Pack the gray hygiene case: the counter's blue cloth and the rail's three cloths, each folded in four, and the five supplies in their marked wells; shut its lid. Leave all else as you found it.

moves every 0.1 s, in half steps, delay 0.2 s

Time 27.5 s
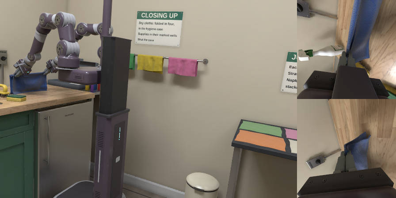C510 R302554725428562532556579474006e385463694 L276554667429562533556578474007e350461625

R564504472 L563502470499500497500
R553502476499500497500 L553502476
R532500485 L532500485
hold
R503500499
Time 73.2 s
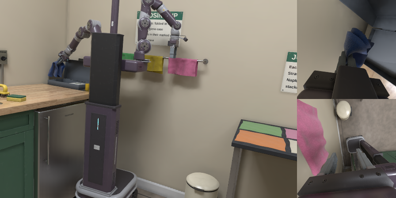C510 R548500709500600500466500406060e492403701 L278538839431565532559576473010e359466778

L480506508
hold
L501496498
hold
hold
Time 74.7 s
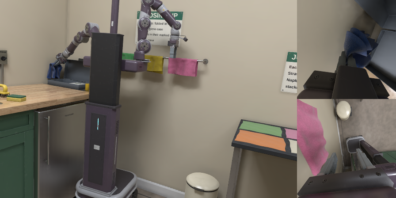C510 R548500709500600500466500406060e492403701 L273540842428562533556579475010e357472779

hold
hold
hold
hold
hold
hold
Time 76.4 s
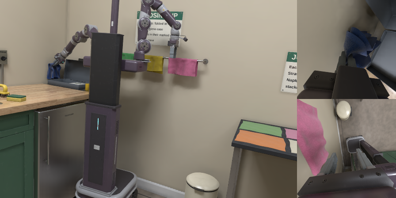C510 R548500709500600500466500406060e492403701 L269542843431565532559576473010e353473782

L501528498
L501522498
L503512499500500500500
hold
hold
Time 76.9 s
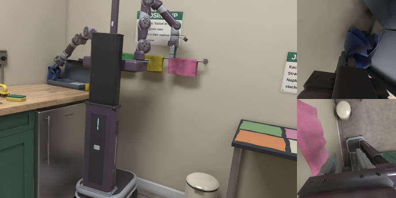C510 R548500709500600500466500406060e492403701 L269550843432567531560575472010e351478783

L501498498
L501498498
hold
L501496498
hold
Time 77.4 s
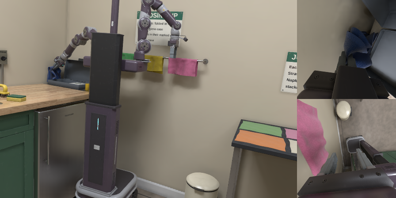C510 R548500709500600500466500406060e492403701 L269550844432567531561575472010e351478783

L501496498500500500500
hold
hold
L509500496
L518504491
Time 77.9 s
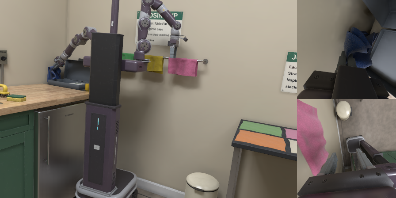C510 R548500709500600500466500406060e492403701 L269550843432567531561574472010e351477783

L527508487
L532512485
L533514484
L534514482
L534516482
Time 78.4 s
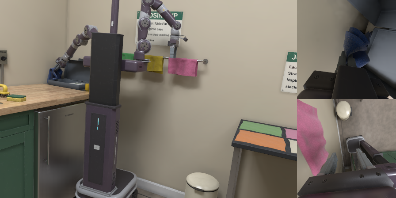C510 R548500709500600500466500406060e492403701 L275553841432567531561575472010e356478780

L535516484
L535516484
L533516484
L533518484e518504487
Re504496500 L533518484e515498492
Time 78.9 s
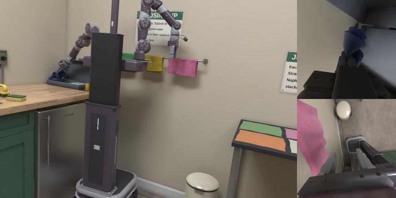C510 R548500709500600500466500406060e492403701 L284557837432567531561575472010e362481776

L533518484499500497500
L533520484
L532520485499500497500
Re500502500 L532522485499500497500e512500495
L531522484499500497500e510498498
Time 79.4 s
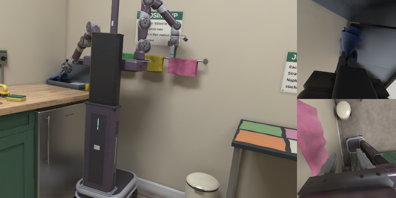C510 R548500709500600500466500406060e493402701 L292563833433568531562574472010e367482774

L531522484497500496500e510500498
Re500500500 L525518486e507500499
L519514490499500497500e504500500
L510506494e502500501
Le500500500
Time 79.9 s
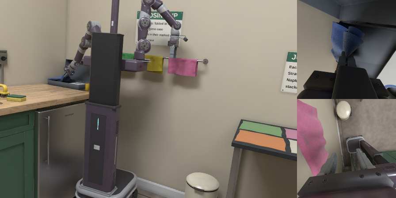C510 R548500709500600500466500406060e492402701 L298569830435569530563572471010e369482773

hold
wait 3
L503498499
L505498498
hold
hold
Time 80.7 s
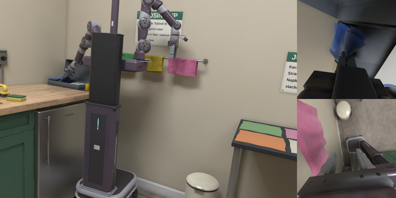C510 R548500709500600500466500406060e492402701 L299569830435569530563572471010e369482773

hold
L504504497
L506510497499500497500
L510514494
L513518493497500496500
L515520492498500495500
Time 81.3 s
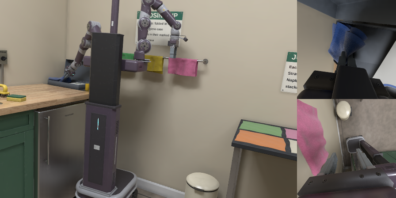C510 R548500709500600500466500406060e492402701 L300571829435570530564571471010e370483773

L514518494498500495500
L515518492498500495500
L515518492497500494500
L519518490497500494500
L521516490496500491500
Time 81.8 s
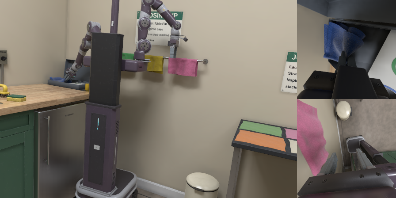C510 R548500709500600500466500406060e492402701 L303576828438573529567568470010e370484773

L521514490496500491500
L521512490496500491500
L518510491497500492500
L514508491497500492500
hold
